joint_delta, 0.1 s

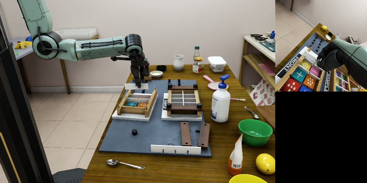R joints 7 -1 93 36 -82 -78, 483 73 124, 3 -1 -100, 37 93 1, 0, tips 19 46 148, 31 65 150, 8 64 150, -13 50 68. Torso joints 822. Base. Camera 306 -961 577, 14 89 -43, 98 -19 -7

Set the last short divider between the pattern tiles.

R577490505504473449500t501511496i499495498m499494497r500500499 B500500500
